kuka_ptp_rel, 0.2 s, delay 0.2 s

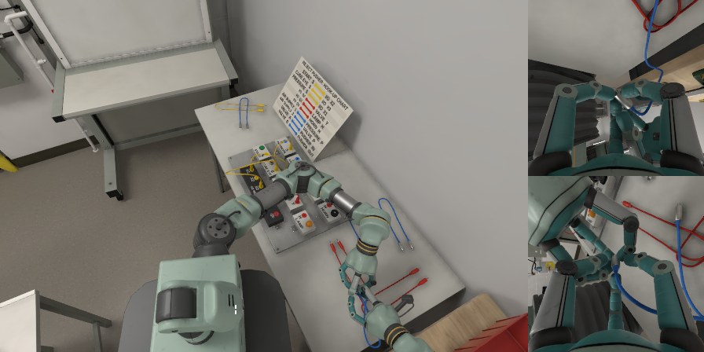R joints 77 27 -81 98 -83 62 -61, 449 77 135, -21 77 -61, 12 -60 -79, 28, tips 0 -23 147, 19 11 146, -19 11 146. L joints 71 42 -69 103 -100 95 25, 437 94 115, -24 -56 -79, 97 -14 -20, 10, tips 0 17 132, 9 -5 130, -10 -6 131. Torso joints 329. Base. Camera 144 -92 1044, 6 57 -82, 100 -10 0

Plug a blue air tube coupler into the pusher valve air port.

R: GRIP(11.3)
R: SET_thumb({thumb_x 0.0, thumb_y -0.3, thumb_z -1.4})
R: SET_index({index_x -0.6, index_y -0.4, index_z -1.8})
R: SET_middle({middle_x 0.7, middle_y -0.5, middle_z -1.9})
L: GRIP(0.0)
